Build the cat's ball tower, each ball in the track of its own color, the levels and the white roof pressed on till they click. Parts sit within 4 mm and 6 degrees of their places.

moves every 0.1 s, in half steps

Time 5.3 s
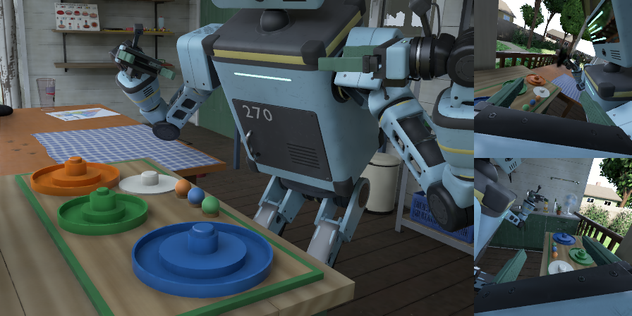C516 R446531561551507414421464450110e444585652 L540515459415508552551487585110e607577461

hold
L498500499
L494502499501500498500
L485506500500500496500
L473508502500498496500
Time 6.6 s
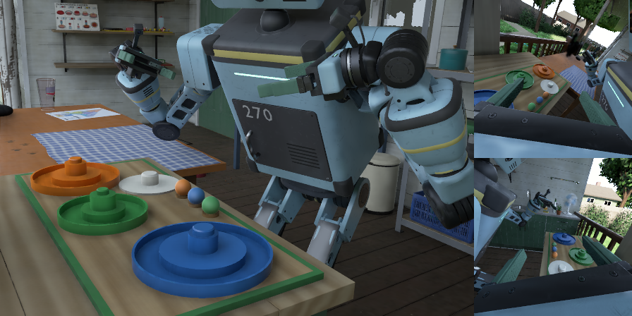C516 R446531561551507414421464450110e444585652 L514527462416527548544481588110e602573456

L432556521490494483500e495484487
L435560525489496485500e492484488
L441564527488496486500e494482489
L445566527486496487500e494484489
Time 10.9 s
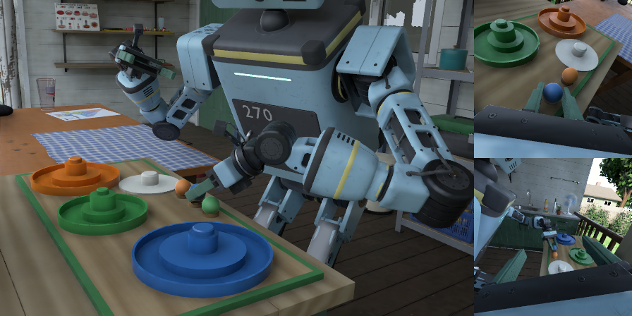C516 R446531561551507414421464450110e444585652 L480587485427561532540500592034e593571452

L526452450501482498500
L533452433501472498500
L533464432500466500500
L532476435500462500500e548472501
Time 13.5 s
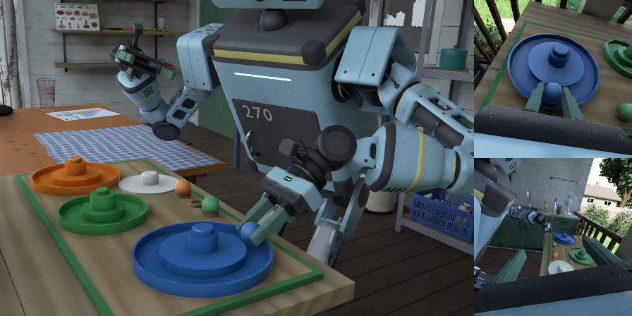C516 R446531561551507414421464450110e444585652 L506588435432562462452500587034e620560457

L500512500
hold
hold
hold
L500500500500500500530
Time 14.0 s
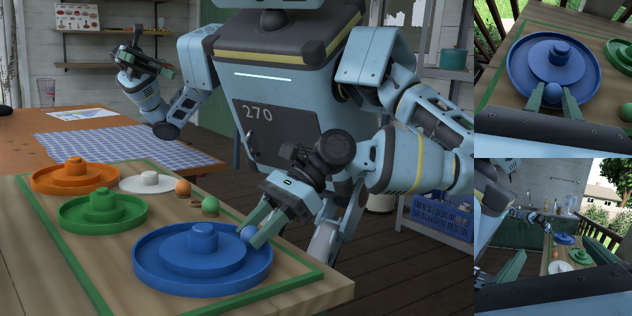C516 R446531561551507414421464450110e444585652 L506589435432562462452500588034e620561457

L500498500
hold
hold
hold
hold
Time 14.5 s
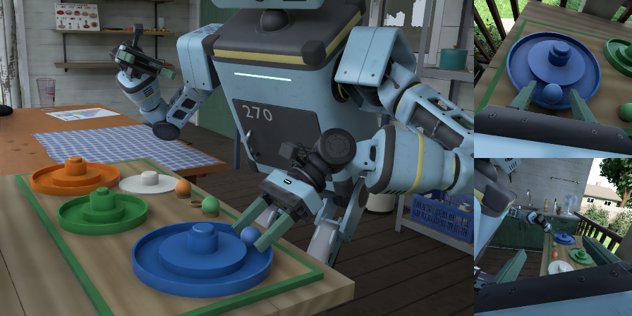C516 R446531561551507414421464450110e444585652 L506589435432562462452500587064e620561457

L499492502
L497476507
L482460523
L460450544500502500500
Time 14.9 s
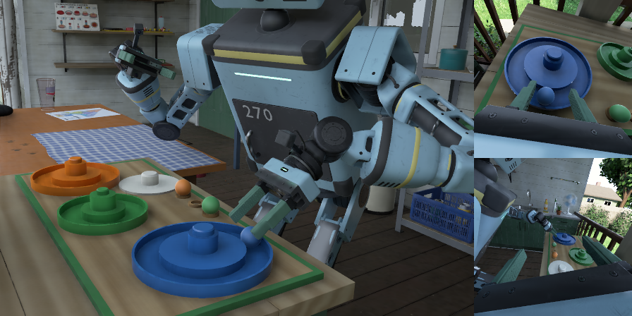C516 R447530561551507414421464450110e444585652 L504583438432562462452500588064e618561456

L437450562499508502500e421530477
L425460570499512502500e405532477
L416468575499518502500e397532482
L413476576501522503500e395528490
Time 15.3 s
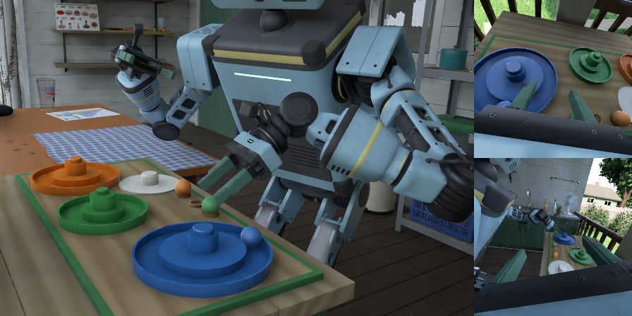C516 R446530561551507414421464450110e444585652 L487575453427561469461500592064e599568452

L413482576501524503500e399522496
L412486578499526502500e400516499
L412488578499528502500e404510505
L412490578500528504500e409508509
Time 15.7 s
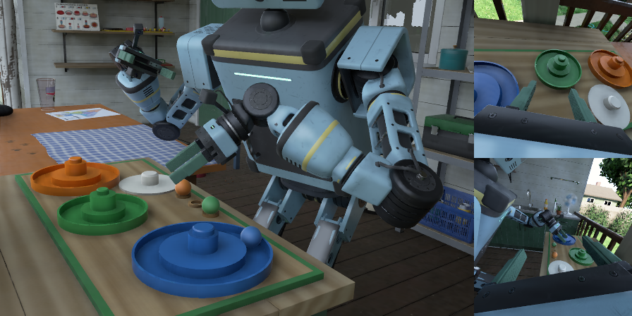C516 R446530561551507414421464450110e444585652 L468572470421560484480499598064e577571451

L412492578500528504500
L413494576499530502500
L413494576498530504500
L413498576500528504500
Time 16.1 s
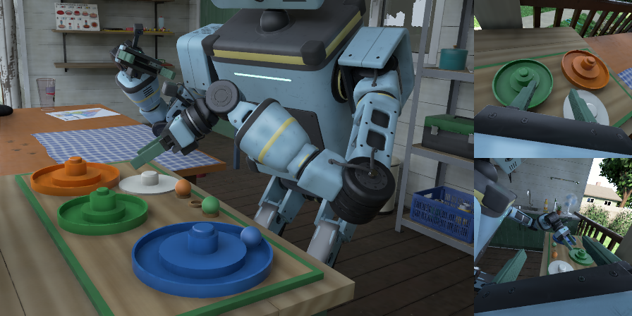C516 R446530561551507414421464450110e444585652 L449571487419558502502500600064e558572455

L413500576501528503500
L411502575501526503500
L411504575500522504500e422484536
L412506574498520504500
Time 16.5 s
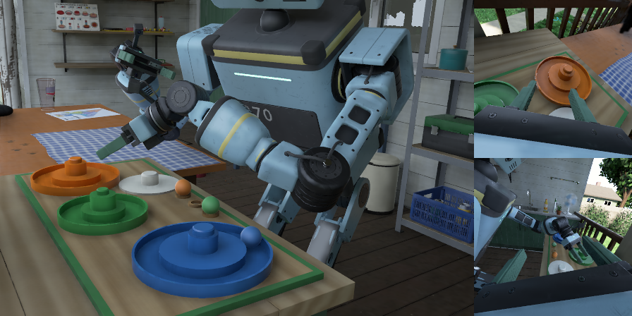C516 R446530561551507414421464450110e444585652 L429571503419556517520500598064e540570462

L420508566499516502500
L428512556502510501500
L445512542501506503500
L466512525
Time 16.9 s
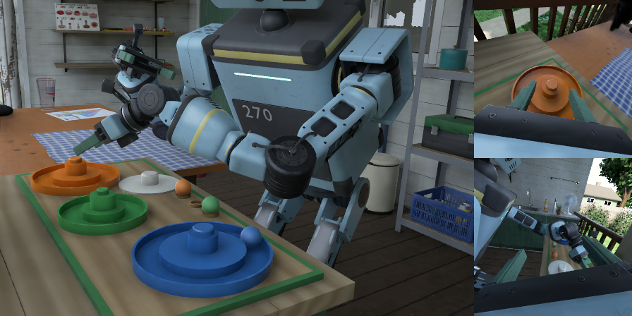C516 R446531561551507414421464450110e444585652 L415573515420556523528500596064e526567472

L481510509500500500500
hold
hold
hold
hold
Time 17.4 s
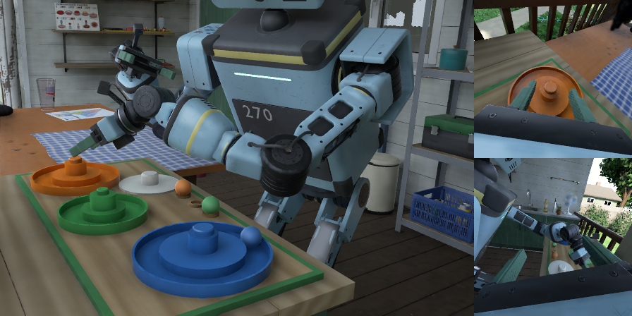C516 R446531561551507414421464450110e444585652 L414574515420556523527500596064e525567474

L496510500
L488520502
L481534503
L478542506501500498500
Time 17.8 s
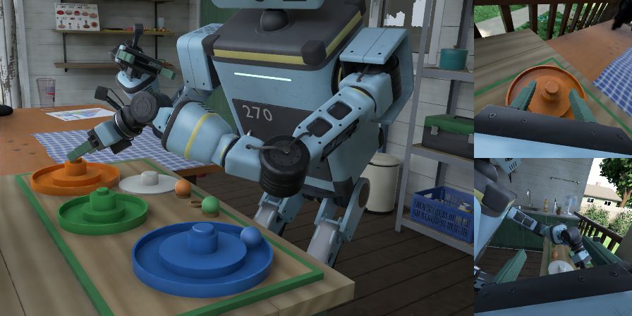C516 R446531561551507414421464450110e444585652 L411578516420556523527500596064e524568475

L479540504
L483530504
L488522502
L493514501
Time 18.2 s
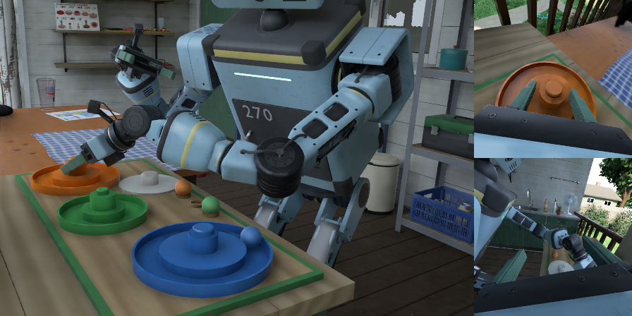C516 R446531561551507414421464450110e444585652 L408585517421556523527499596064e522570479

L497506501
hold
hold
L500500500500500500472
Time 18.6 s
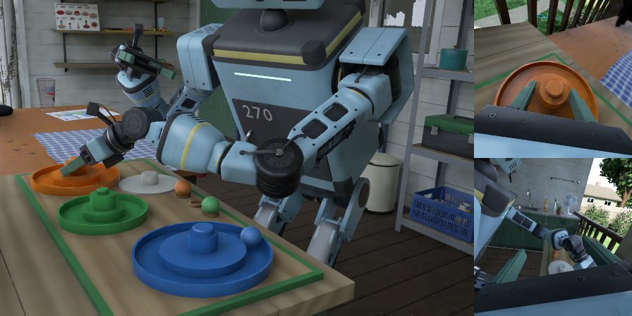C516 R446531561551507414421464450110e444585652 L407586517421556523527499596064e522570479

hold
hold
hold
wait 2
L501492498
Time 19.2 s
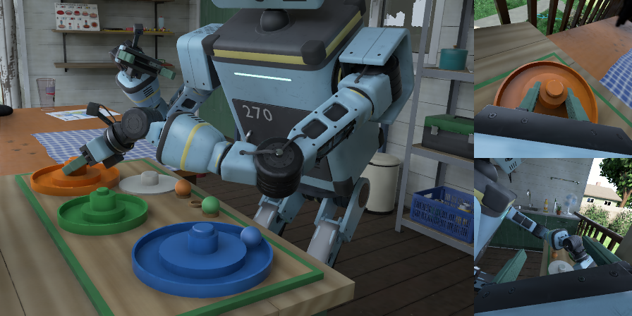C516 R446531561551507414421464450110e444585652 L407586517421556523527499596047e522570479

L503478497
L513458486
L529442469500498500500
L545436450500494500500
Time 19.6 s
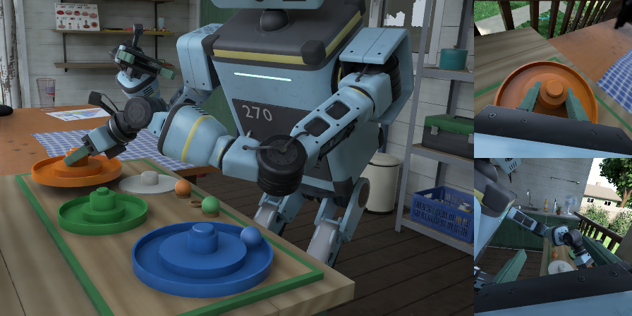C516 R446531561551507414421464450110e444585652 L410578513421557522527499596047e523567475

L556446435500490500500
L562458426500486500500
L566468422500482500500
L567476420500480500500
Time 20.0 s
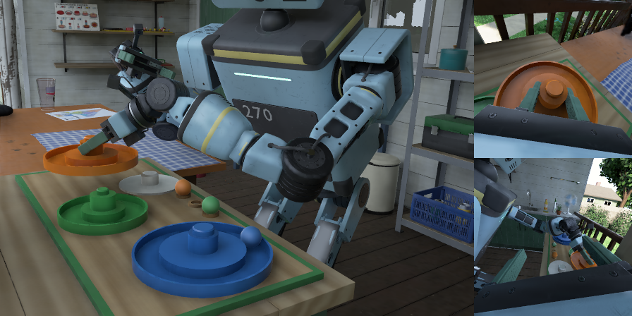C516 R446531561551507414421464450110e445585652 L423569498419556514517500599047e534566464

L568482418502478501500
L568486416500476500500e567502461
L570490417500474500500e568500464
L570492417500472500500
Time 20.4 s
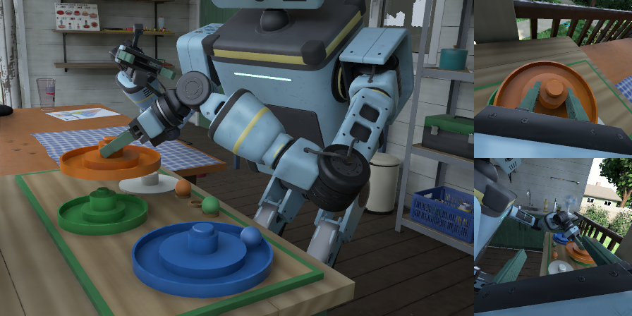C516 R446531561551507414421464450110e445585652 L438565480417556499499500600047e549567456

L571496415501472498500
L569496414500474500500
L569498414500474500500
L571500415500474500500
